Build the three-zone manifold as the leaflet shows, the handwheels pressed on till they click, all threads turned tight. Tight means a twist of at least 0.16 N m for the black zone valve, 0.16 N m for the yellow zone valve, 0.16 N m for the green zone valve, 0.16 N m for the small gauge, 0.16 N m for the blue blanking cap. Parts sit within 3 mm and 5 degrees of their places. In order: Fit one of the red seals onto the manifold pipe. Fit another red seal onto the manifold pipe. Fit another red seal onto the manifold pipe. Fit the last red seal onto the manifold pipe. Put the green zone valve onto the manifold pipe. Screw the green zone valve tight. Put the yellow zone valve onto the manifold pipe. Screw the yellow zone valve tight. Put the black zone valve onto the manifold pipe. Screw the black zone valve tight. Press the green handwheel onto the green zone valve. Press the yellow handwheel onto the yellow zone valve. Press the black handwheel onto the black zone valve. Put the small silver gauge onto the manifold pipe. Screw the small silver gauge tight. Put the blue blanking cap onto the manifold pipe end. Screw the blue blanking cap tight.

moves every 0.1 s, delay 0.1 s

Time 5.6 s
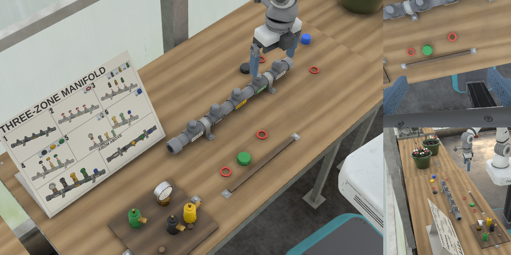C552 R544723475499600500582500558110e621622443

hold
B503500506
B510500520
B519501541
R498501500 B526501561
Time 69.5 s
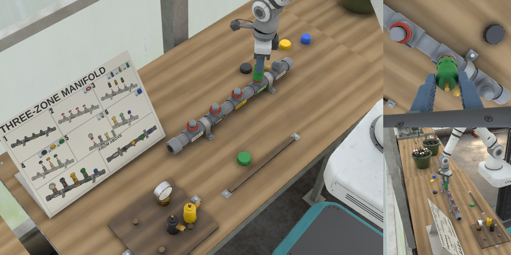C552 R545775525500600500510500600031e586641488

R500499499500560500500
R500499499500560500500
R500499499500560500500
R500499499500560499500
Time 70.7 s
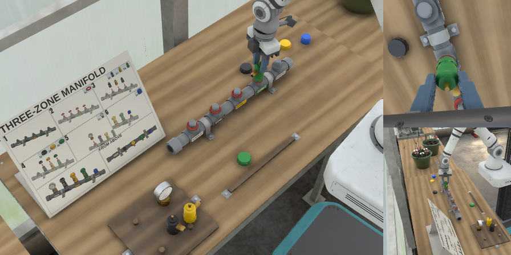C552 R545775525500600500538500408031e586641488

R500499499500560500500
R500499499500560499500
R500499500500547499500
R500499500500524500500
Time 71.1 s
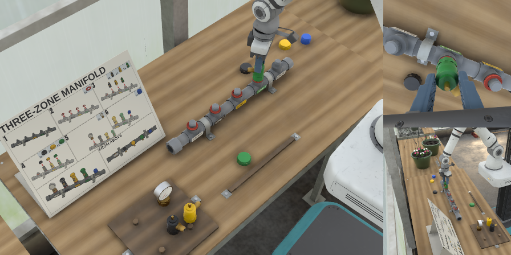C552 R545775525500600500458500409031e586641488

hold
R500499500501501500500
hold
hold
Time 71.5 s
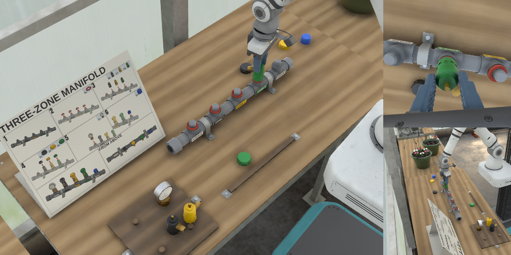C552 R545775525500600500447500415030e586641488

R500499500500500500500
hold
hold
R500499500500500500523
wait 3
R500500499
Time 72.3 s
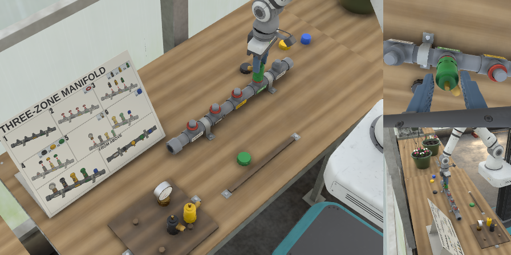C552 R545775525500600500447500415041e586641488

hold
R500500500500487500500
R500500500500465500500
R500500500500448500500
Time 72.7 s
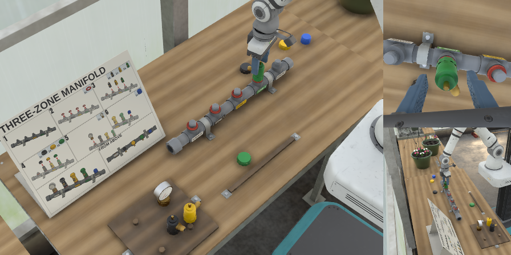C552 R545775525500600500452500412053e586641488

R500500500500442500500
R501500500500441501500
R501500500499440501500
R500500500499440500500
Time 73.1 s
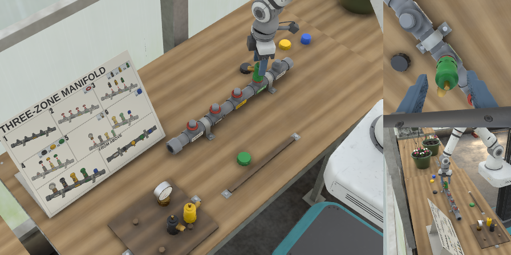C552 R545775525500600501517500402053e586641488

R499500500500441500500
R500500500500441500500
R501499500500441500500
R500499500499440500500
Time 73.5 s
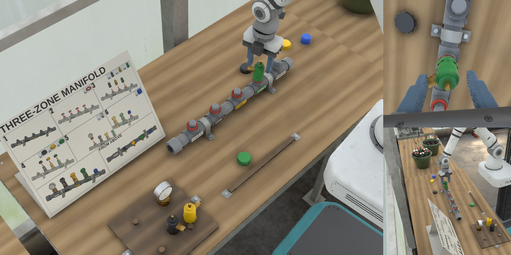C552 R545775525500600500590500457053e585641488

R500500500499440500500
R500500500499441500500
R500500500500441501500
R500500499500441501500
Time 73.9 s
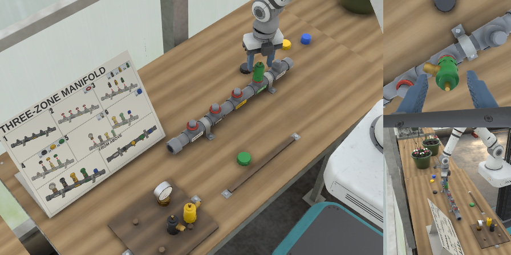C552 R545775525500600500592500539053e585641488

R501500499500440500500
R500499500500440500500
R500499500500441500500
R500500500500441500500
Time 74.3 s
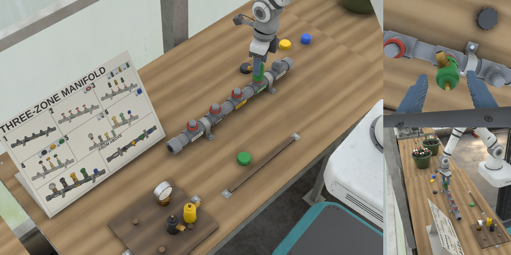C552 R545775525500600500531500595053e586641488

R500500500499441500500
R500500500499441500500
R500500500500440500500
R500500500500440501500
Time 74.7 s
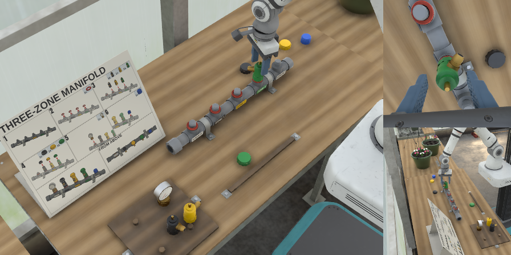C552 R545775525500600500460500591053e585641488

R500499500500441501500
R501499500500441500500
R501500500500441500500
R500500500499440500500
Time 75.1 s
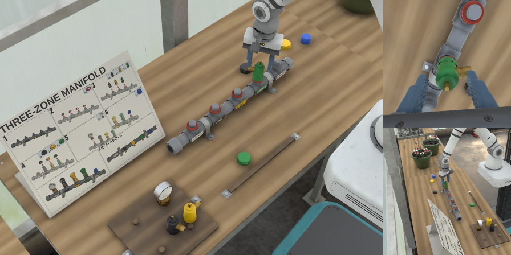C552 R545775525500600500402500520053e586641488

R500500500499440500500
R500501500500453500500
R500503499500476501500
R500506500
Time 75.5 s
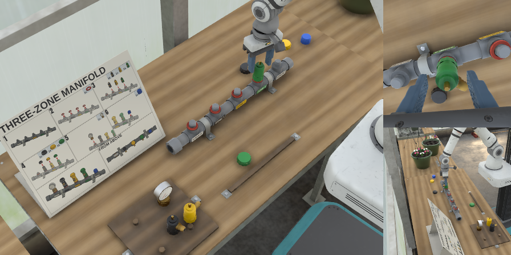C552 R545775525501600500414500449053e585641488

R500511500500500500500
R500511500
hold
hold
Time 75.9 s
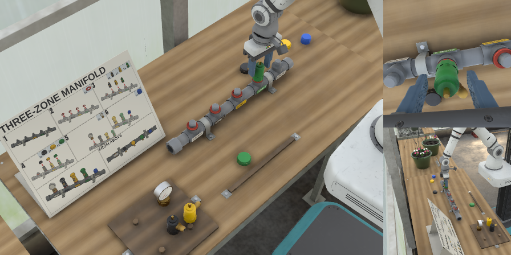C552 R545779525500600500421500439053e584643490

hold
R500500500
R500500500500500500468
R500500500
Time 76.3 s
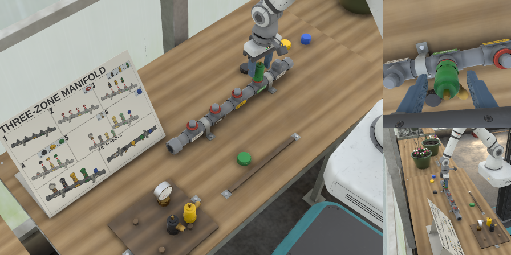C552 R545779525500600500420500440053e584644490

hold
hold
hold
hold
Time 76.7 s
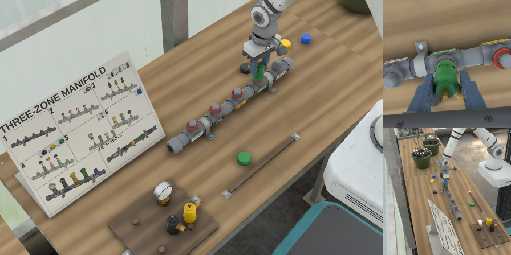C552 R545779525500600500420500439035e583644490

R502500500500504500500
R502500500500523500500
R501500500500543500500
R502500500500555499500
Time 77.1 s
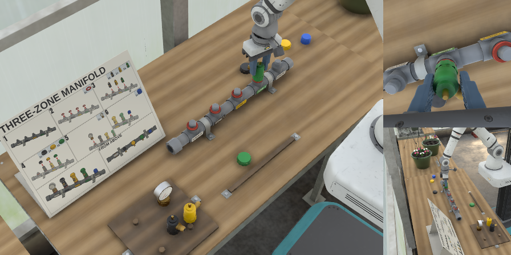C552 R545779525500600500410500457034e583644490

R502500500500558499500
R502500499500558499500
R502500499500558499500
R502500499500558499500
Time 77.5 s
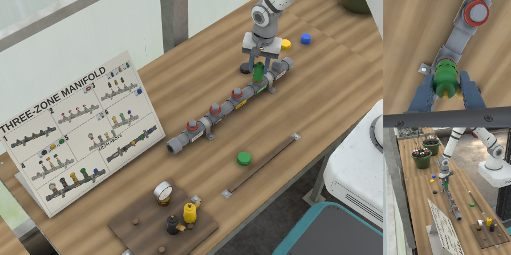C552 R545779525500600500406500535034e584644490

R502500498500558499500
R501500498500558499500
R501500498500558499500
R501500498500558499500
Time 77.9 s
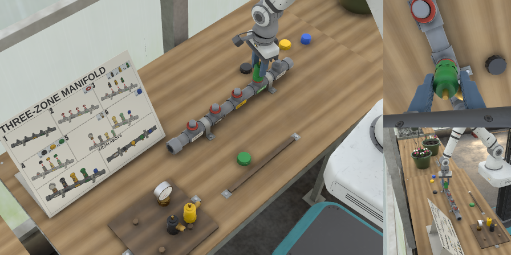C552 R545779525499600500462500592034e584644490

R501500498500558499500
R500500498500558499500
R500500498500558499500
R499500498500558500500
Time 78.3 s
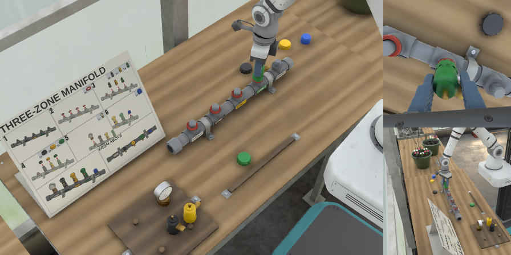C552 R545780525500600500541500591034e584644490

R499500498500557500500
R501500498500551500500
R501500498500543499500
R501500498499534499500
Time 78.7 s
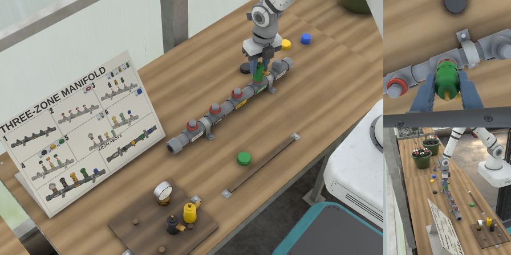C552 R545780525499600501592500539031e583644490

R501500497499527500500
R500500497499520500500
R501500497499514500500
R500500496499509500500
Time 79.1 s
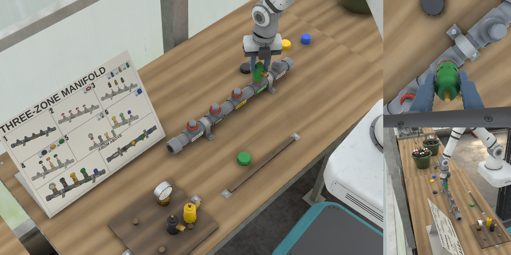C552 R545780526500600501599500510032e584644490

hold
hold
R500500495499503500514
hold
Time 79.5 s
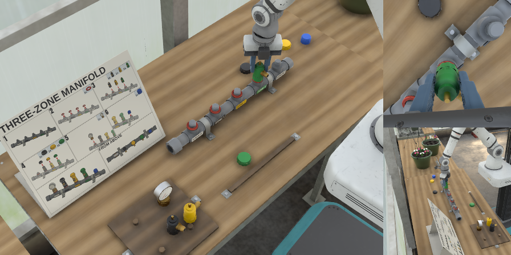C552 R545780526500600501600500505032e584644490

hold
hold
hold
hold
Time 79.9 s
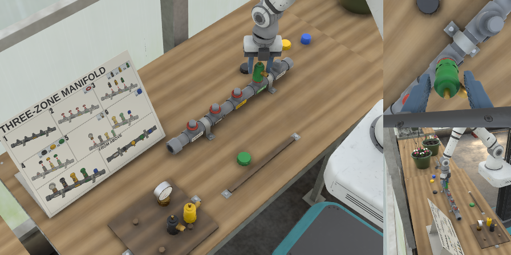C552 R545780525500600500600500503046e583644490

hold
R500486500
R499472499500498500500
R496461491500487500500
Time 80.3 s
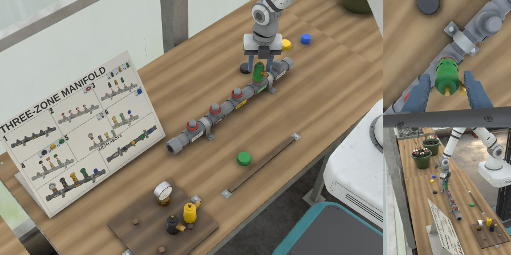C552 R545776525500600500600500502046e584643489

R492462481500475500500
R485477468500469500500
R479495456500467500500
R476506449500466500500
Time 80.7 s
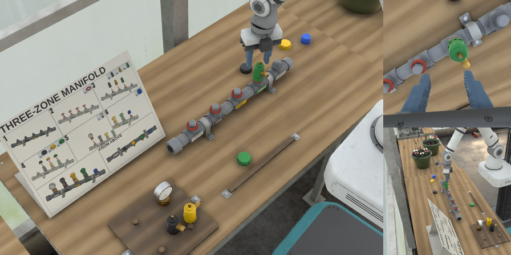C552 R542764517499600500595500531046e589635480

R476507449499466500500
R477507449499466500500
R477507449499467500500
R476508449500467500500
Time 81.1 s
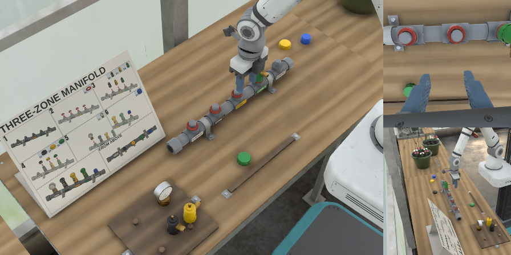C552 R531767494500600500565500576046e583635470

R476507449500467500500
R476507449499466500500
R476507449499466500500
R476507449499466500500
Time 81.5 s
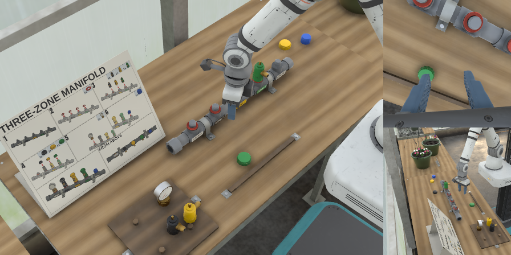C552 R523770475500600500528500596046e576637460

R476507449499467501500
R476507449499467501500
R476507450499467500500
R476507450500467500500
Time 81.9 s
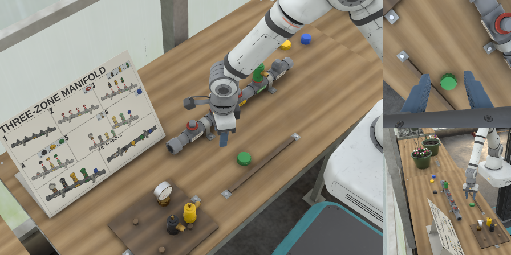C552 R512773451500600500474500597046e570641450

R476507449500467500500
R477507449499466500500
R477508449499466500500
R476508450499467501500
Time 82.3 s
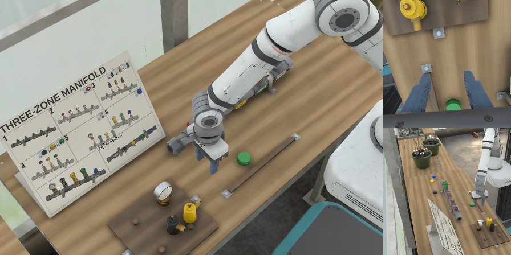C552 R503776429501600500432500573046e563646438

R477507451499468501500
R480506457499474500500
R485505467500482500500
R491503482500491500500
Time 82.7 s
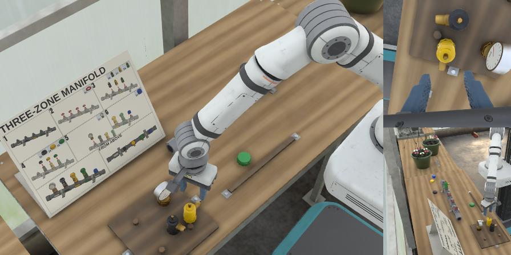C552 R494779410501600500408500540046e558654427

R497501494
hold
hold
R500511499500503501500
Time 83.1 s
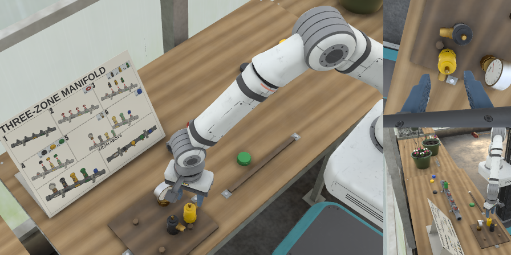C552 R493780407501600500406500535046e556656425

R500522499500506501500
R500531499500506500500
R499532500500504500500
R500526500
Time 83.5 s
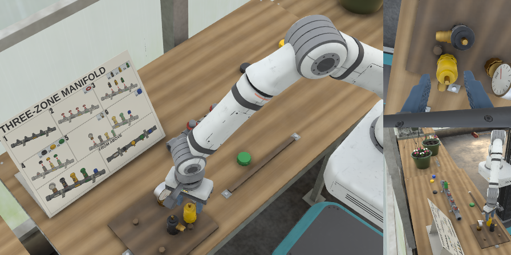C552 R493789407500600500409500541046e553661424

R501518500
R501509500
hold
hold
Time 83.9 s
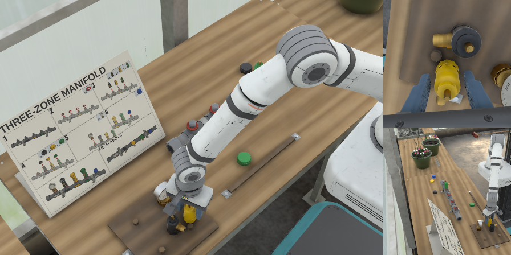C552 R493796407500600500409500542046e550666423

hold
R500500500500500500474
hold
hold
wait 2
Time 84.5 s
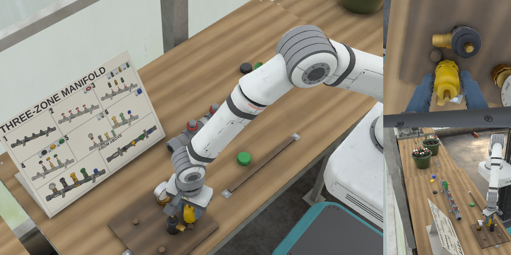C552 R493796407500600500409500542033e550666423

hold
hold
hold
R500486501
R501473504500502500500
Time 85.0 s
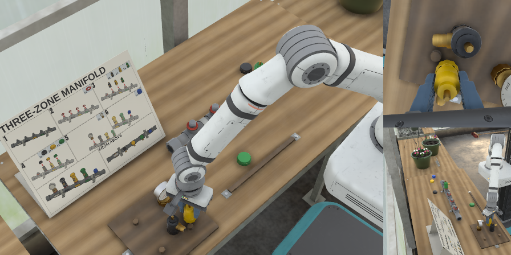C552 R493796407500600500409500542031e550666423

R506467518500510500500
R513472534500518500500
R517480546500522500500
R519487551500523500500
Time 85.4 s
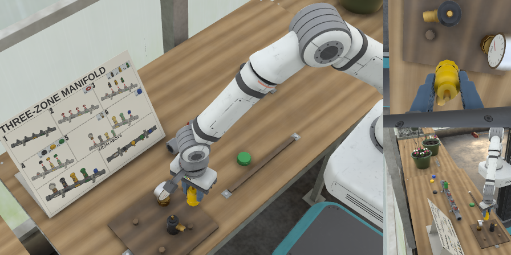C552 R495785414500600500416500554031e555657428

R519491552500524500500
R519491552500524499500
R519491552500523499500
R519491552501523500500
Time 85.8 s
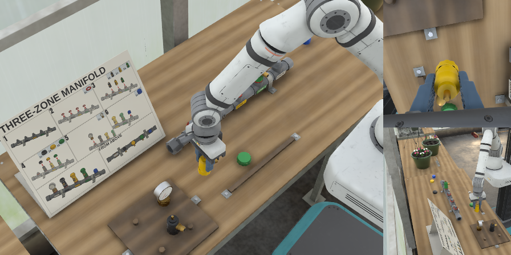C552 R503780438500600499442501581031e560649440

R519492552501523500500
R520492552500523500500
R519491552500524500500
R519491551501524500500
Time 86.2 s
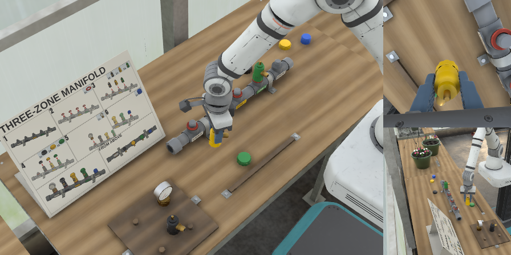C552 R511777460500600499471501596031e566644452

R519491551501523499500
R519492552500523499500
R519493553500523500500
R519494552501523500500
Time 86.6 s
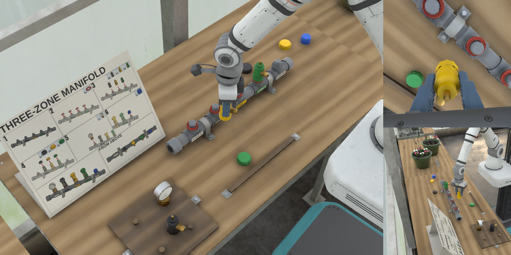C552 R518773482500600499505501600031e571641463

R519495551501523500500
R518498550501522499500
R515504542500518500500
R511510530500512500500
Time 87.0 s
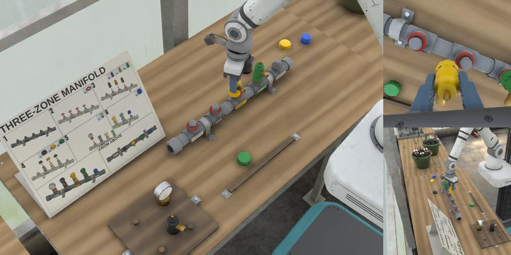C552 R526772503500600500536500593031e577641474

R506508515501506500500
hold
hold
R500499499500500500500
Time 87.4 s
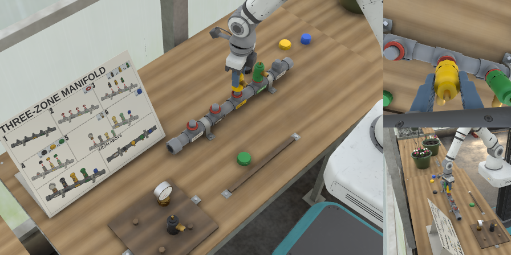C552 R528775509500600500544500590031e577643479

R500500500
R500502500
R500504499
R500505499
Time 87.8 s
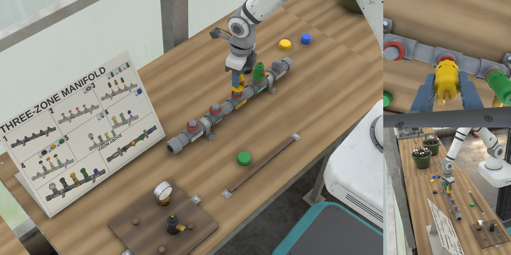C552 R528775509500600500544500590031e576643479

R500507499
R500509500
R500510500
R500507500
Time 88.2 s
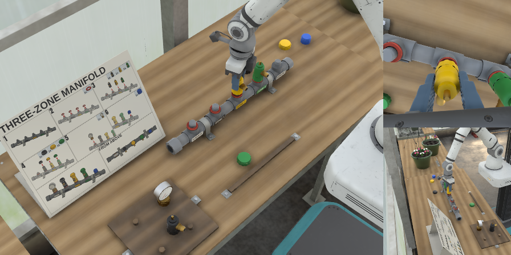C552 R528778508500600500544500590031e575644480

hold
hold
R499502500500524500500
R500502500500548500500
R500502500500561500500
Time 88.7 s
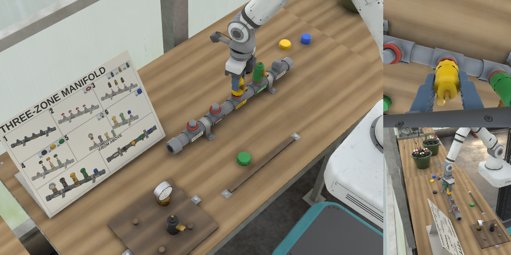C552 R528779508500600500553500585031e574645480

R500502500500562500500
R500502500501562500500
R500501500501562499500
R500501500500562499500
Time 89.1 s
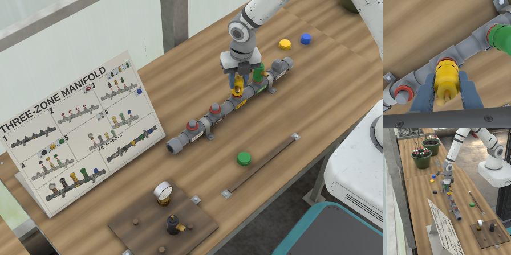C552 R528779508500600500597500525031e574645481

R500501500501562499500
R500501500501562499500
R500501500500562499500
R500501500500562499500
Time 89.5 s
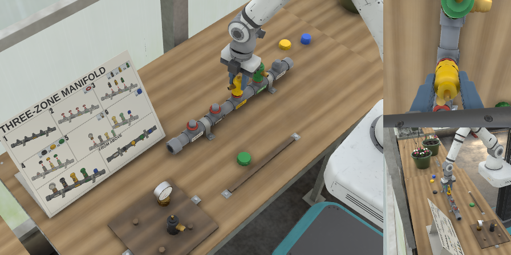C552 R528779508499600500581501442031e575645481

R500500500500561499500
R500500500500561499500
R500500500500558499500
R500500500500538499500
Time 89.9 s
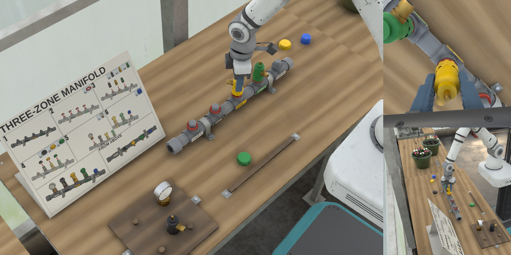C552 R528779508499600500497500400031e575645480

hold
hold
hold
R500500500500500499510
hold
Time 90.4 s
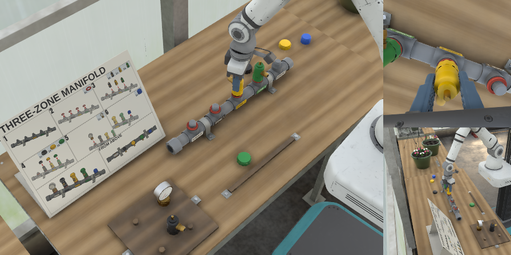C552 R528779508499600500464500407031e575645480

hold
hold
hold
hold
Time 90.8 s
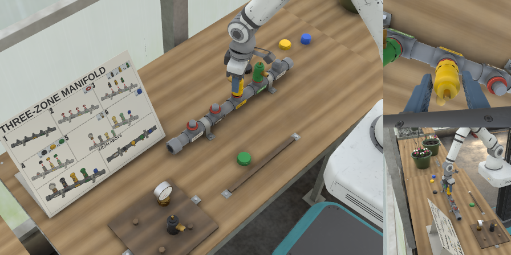C552 R528779508500600500464500407041e574645480

R500495500
R500486500
R500484500500488500500
R500489500499465500500
